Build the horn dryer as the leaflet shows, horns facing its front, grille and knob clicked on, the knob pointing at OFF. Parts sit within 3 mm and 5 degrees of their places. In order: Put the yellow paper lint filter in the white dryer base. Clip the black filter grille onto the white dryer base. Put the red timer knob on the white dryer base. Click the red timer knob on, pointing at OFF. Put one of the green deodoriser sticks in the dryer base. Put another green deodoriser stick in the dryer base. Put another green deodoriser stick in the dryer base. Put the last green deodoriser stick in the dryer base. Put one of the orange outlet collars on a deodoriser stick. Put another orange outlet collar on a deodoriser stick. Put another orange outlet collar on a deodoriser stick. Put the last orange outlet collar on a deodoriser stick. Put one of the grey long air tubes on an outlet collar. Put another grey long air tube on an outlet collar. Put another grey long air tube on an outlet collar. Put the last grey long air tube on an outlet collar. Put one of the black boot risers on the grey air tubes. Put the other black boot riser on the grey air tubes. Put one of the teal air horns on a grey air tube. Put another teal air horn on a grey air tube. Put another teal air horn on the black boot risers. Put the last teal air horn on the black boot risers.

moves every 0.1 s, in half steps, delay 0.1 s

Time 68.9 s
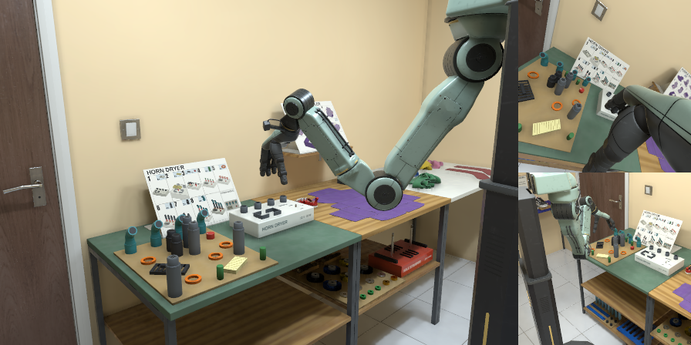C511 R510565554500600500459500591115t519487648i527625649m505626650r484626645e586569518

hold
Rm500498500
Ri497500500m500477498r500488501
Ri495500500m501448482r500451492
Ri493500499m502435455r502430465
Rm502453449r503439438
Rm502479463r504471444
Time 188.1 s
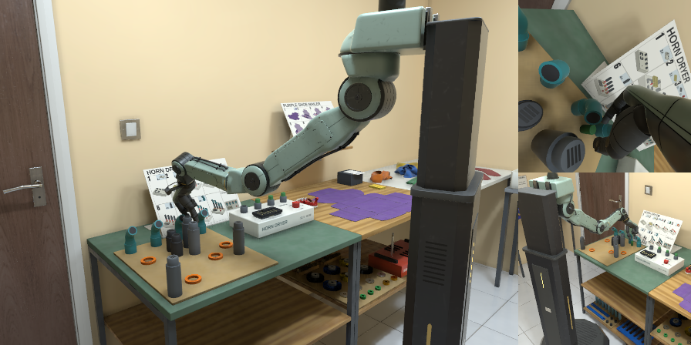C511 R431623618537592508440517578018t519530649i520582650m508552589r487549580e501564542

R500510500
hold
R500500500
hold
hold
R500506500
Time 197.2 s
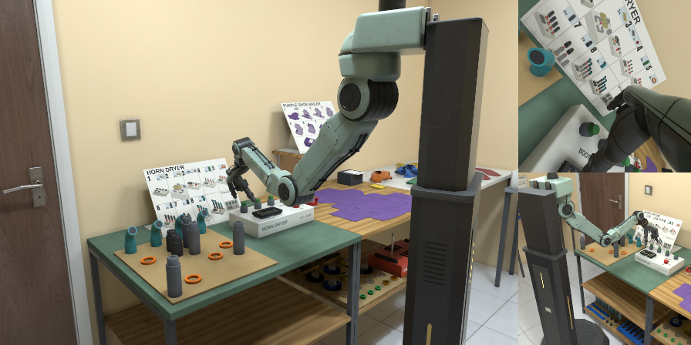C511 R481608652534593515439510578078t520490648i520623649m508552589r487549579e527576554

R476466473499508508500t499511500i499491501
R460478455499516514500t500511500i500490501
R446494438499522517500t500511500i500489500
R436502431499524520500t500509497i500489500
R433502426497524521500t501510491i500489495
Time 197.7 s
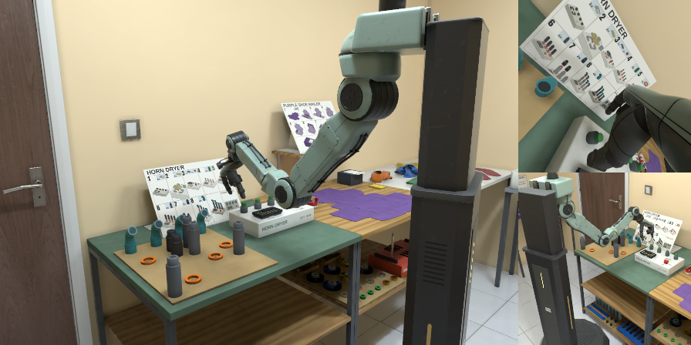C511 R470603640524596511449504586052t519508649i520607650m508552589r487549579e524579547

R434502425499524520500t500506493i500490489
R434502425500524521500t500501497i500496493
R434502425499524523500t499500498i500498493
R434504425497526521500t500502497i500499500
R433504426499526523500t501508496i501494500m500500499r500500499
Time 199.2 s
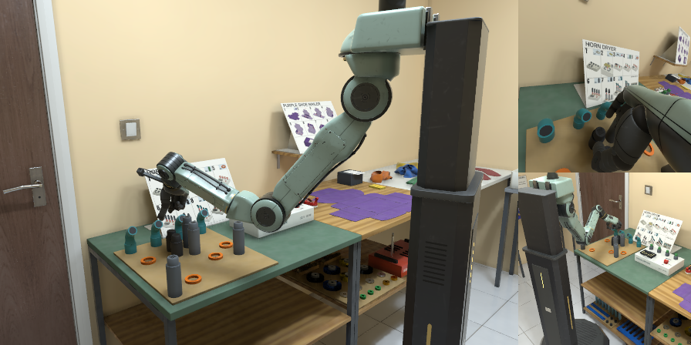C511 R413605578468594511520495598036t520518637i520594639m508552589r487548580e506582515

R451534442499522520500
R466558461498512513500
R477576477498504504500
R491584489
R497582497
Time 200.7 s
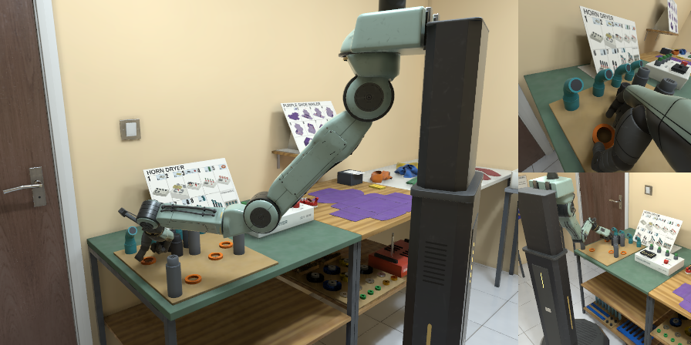C511 R400636564458589516536500593036t520518637i520594639m508552590r487548580e501580508

R502524499
R502522499
R500514500t501502496i501499497
R500514500t502505492i502496492
R500518500t502509492i502492492
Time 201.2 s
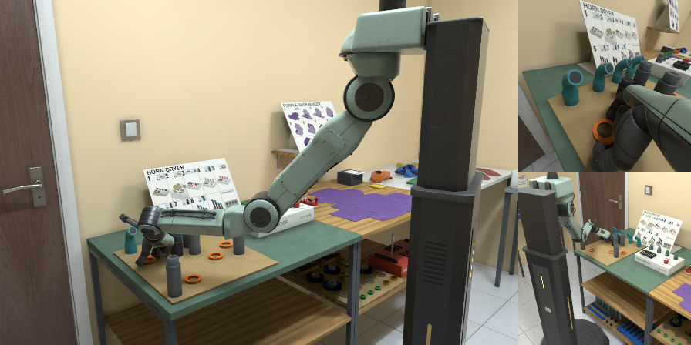C511 R401641564458589516536500593033t521520633i521593635m508552590r487548580e501580508

R502518499t501510495i501489495
R502514499t500505500i499500500
Rt499505501i501492499m500500498r500501498
R502514499t500514499i502484496m500500496r500500496
R503514500t501521496i504477493
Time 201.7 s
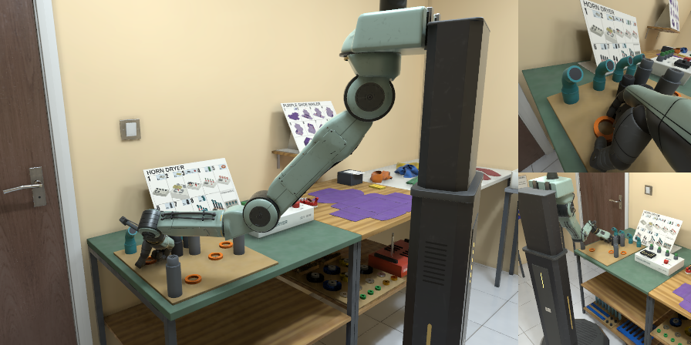C511 R400642564457589516535500594027t523525630i522590631m508552588r487549578e501580508

Rt500521496m500500496r500500496
Rt501522492i504478491m500500496r500500497
Rt500522491m500500496r500500497
R500512500m500500496r500501497
R500504500
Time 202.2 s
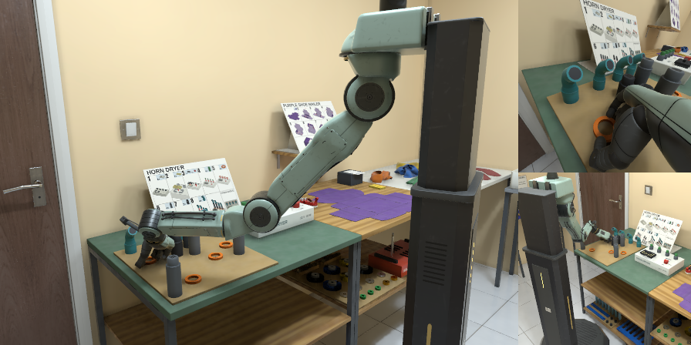C511 R401642564457589516535500594027t523524630i523588630m508552582r487548573e501580508

R502492499t500522492m500500496r500501497
R502480499
R500468500m500501497r500501497
R501460502
R501452502
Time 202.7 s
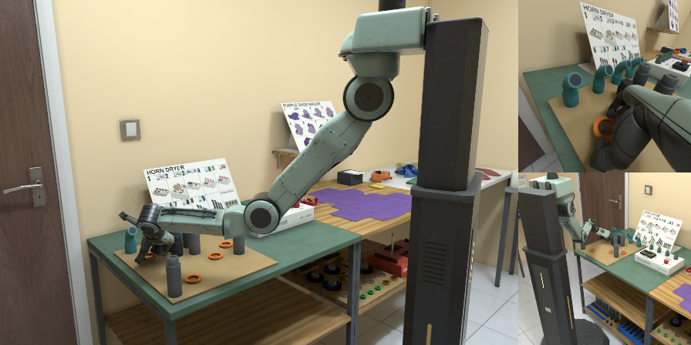C511 R401636563458589516535500594027t523524630i523588630m508553577r487550568e502581508

R500434500m500501499r500502499
R500414500
R504402505
R511402512
R524418527
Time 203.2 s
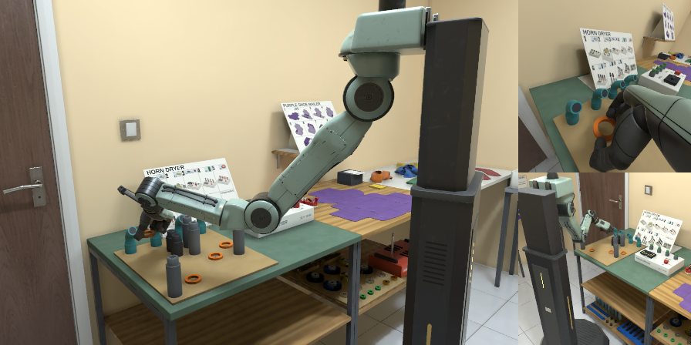C511 R402615564457589516535500594028t523524630i523588630m508554576r487552567e502581508

R541440544
R557464559
R569484570
R573498574
R574504576
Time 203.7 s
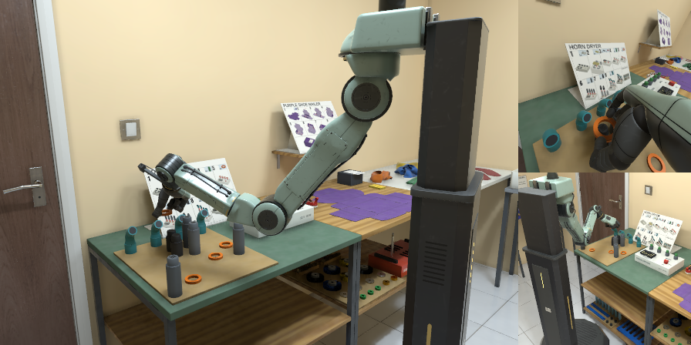C511 R418603581458589516535500594028t523524630i523588630m508554576r487552567e510586515

R573506574
R573506574500500500500
R574506576
R574506576
R573504574
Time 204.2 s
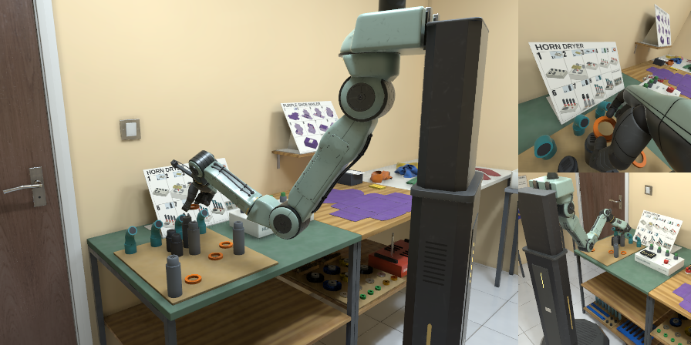C511 R437604600457589515535501594028t523524630i523588630m508554576r487552567e520590521

R573504574
R573504574
R573504574503500500500
R575506573
R575506573
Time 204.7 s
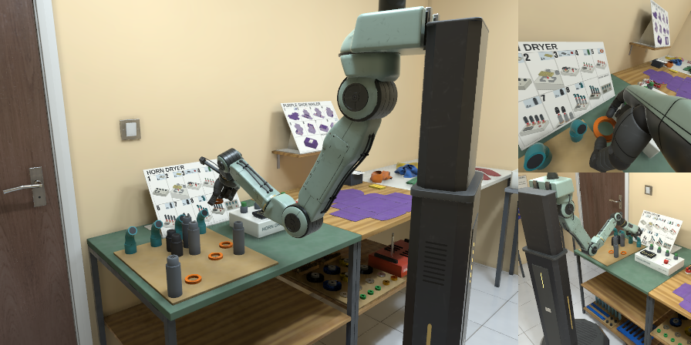C511 R460606623457589516535500594028t523524630i523588630m508554576r487552567e532593529

R573504574500500500500
R574504576
R573504574
R575504573
R575504573
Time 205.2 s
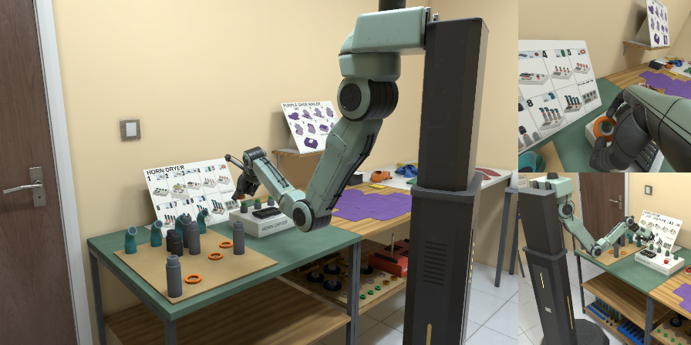C511 R478607642457589515534501594028t523524630i523588630m508554576r487552567e538592536

R573504574
R573504574
R574504576
R575504573
R575504573
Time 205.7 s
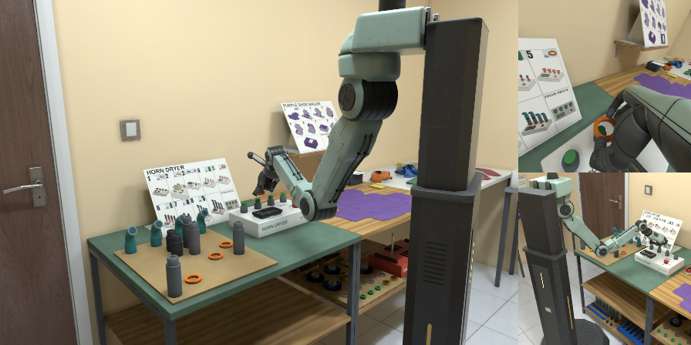C511 R499609663457589515534501594028t523524630i523588630m508554576r487552567e545588548

R573504574
R573504574
R569504570
R564504564
R549504550
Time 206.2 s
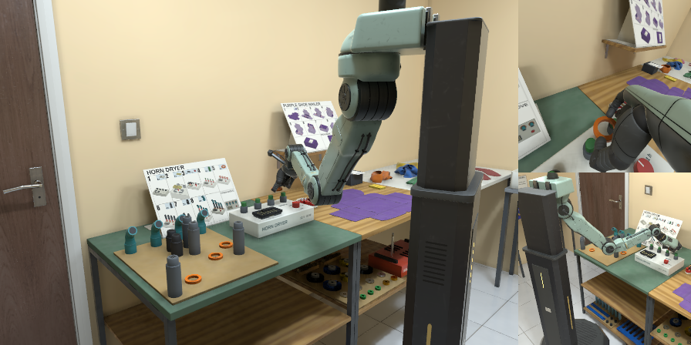C511 R519610684457589515534501594028t523524630i523588630m508554576r487552567e553579561

R532508533
R515512517
R504516505
R500510500
hold
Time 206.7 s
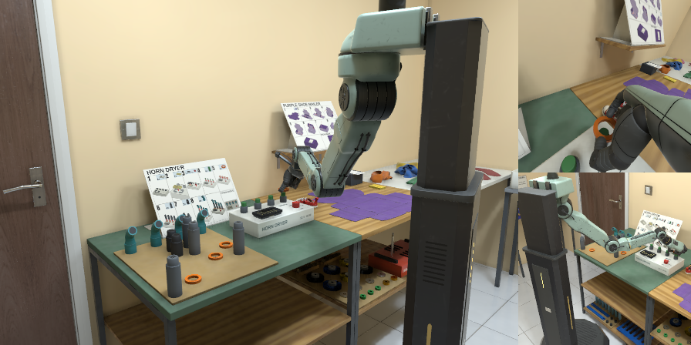C511 R525613690457589515534500594028t523524630i523588630m508554576r487552567e556574567

hold
R497506500503500500500
R496512498
R497516497
R499518498501500502500
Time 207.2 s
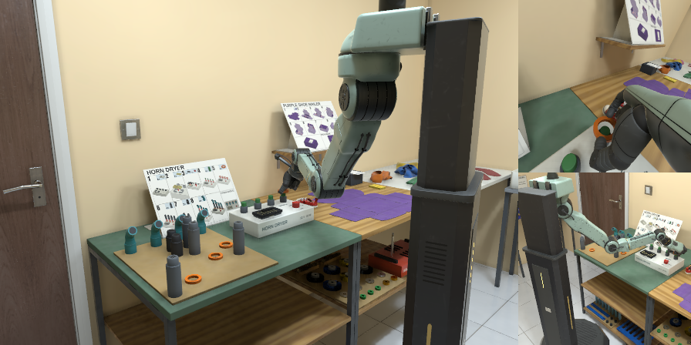C511 R525615690457589517534499594028t523524630i523588630m508554576r487552567e556575566

R500520500
R501522502
R500524500
R500526500
R500526500
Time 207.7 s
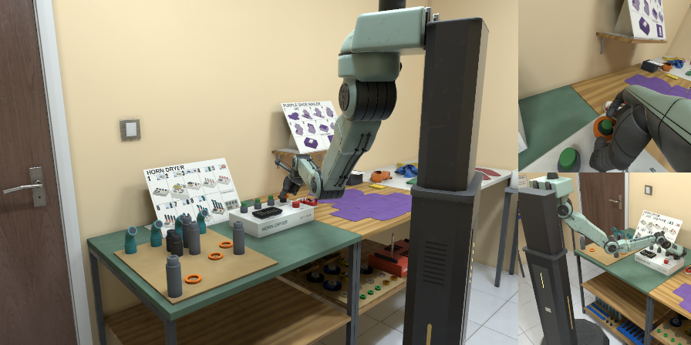C511 R525622690457589517534499594028t523524630i523588630m508554576r487552567e556576566

R500526500
R502522499
R499514498
R500506500
hold
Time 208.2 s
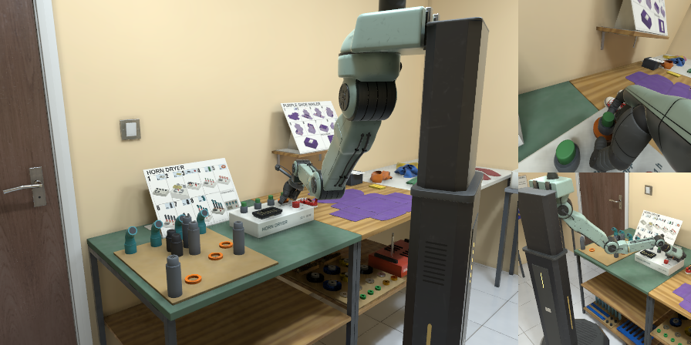C511 R525627690456588517534499594028t523524630i523588630m508554576r487552567e556576566

hold
R500500500t500517494i502484495
R499496498t500506499i501494499
R499492498t500499500i500500501
R500488500i500501500
Rt500499500
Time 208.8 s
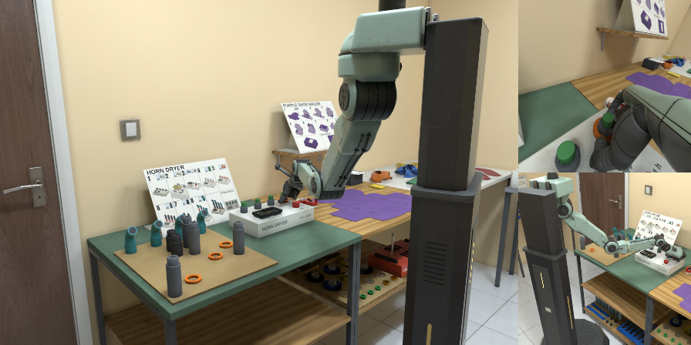C511 R525625690457588517534499594029t523523630i523589631m508554576r487552567e556576565

Rt500498500i500501499
Rt499496504i499503504
Rt497496505i498505506m500499504r500498503
Rt497498504m500498508r500497507
R500498500t498499502i499501502m500498509r500497508
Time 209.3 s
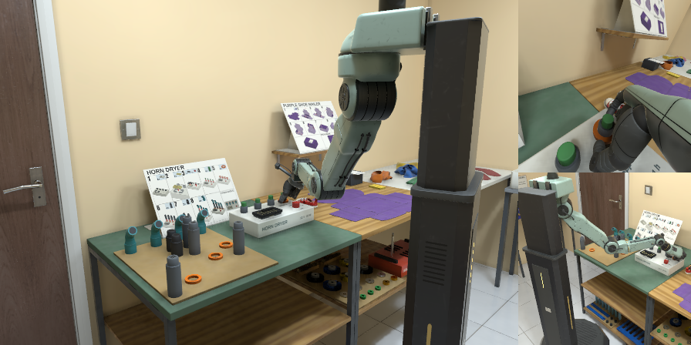C511 R525625690457588517534499594035t521519634i521594636m508553578r487551569e556576565

R500488500t500500501m500499508r500498508
R499474498m500500506
R498454494r500500504
R495440488t500499502i499501502
R488450468499498498500
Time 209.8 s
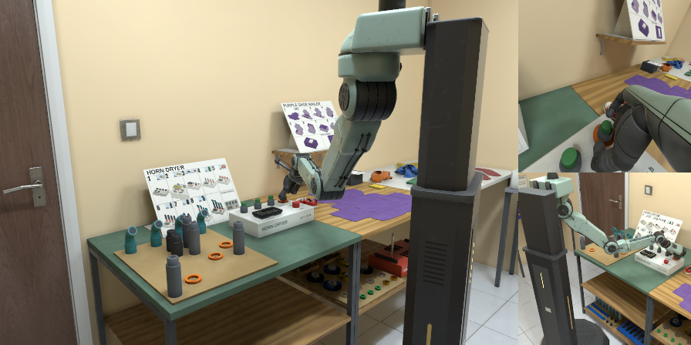C511 R524615689457588517535499594035t520519636i521594637m508552589r487548579e556577565

R478468445499494498500m500500501
R467484423499494498500
R459490408497494497500
R458494401497492497500
R457494399499492498500
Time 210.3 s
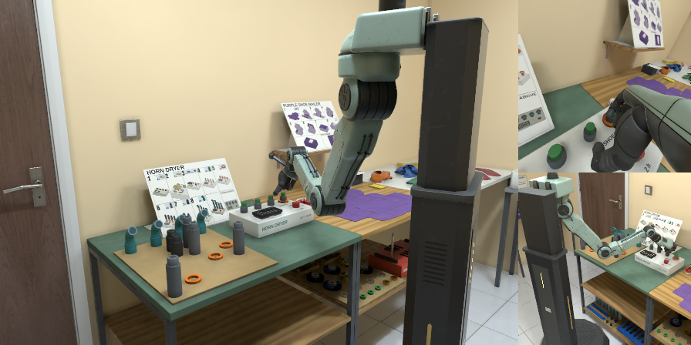C511 R516610667458590515530498595036t520518637i520595639m508552590r487549580e554588549

R458494398497492497500
R458494398497492497500
R457494399496494498500
R457494399496494498500
R458494398497492497500
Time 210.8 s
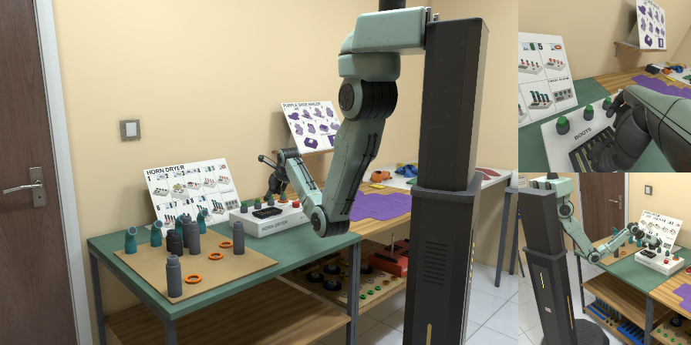C511 R505608642459590513526498597036t520518637i520595639m508552590r487549580e552596534

R458494398497492497500
R457494399497492497500
R457494399497492497500
R457494399496492498500
R458492401496492498500
